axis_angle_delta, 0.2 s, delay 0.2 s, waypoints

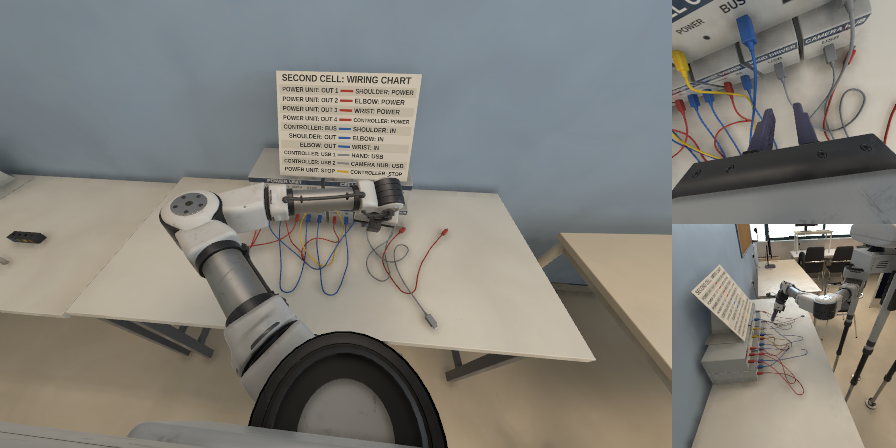R 713 -56 110, 43 6 -90, -5 -99 -9, 27. Base. Head 5 49. Camera 248 7 631, 66 6 -75, 9 -100 0

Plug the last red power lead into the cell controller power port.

position: -2.9 -5.9 0.5; rotation: 0.58 -0.56 -0.59 19.3
base: 0.0 0.0 0.0
head: -0.8 0.1
